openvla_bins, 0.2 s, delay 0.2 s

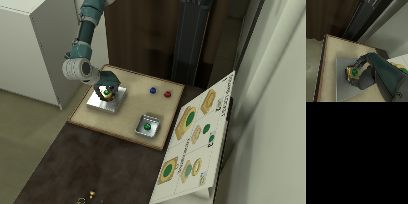R -184 -40 1123, -5 64 77, 78 -45 43, 37, tips 15 20 124, 24 73 125, 6 72 125, -10 40 66, -22 39 59. Base. Camera 901, 4 -64 -77

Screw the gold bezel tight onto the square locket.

128 128 128 126 147 152 54 128 129 128 127 126 128 128 126 128 128 128 126 128 129 127 128 128 128
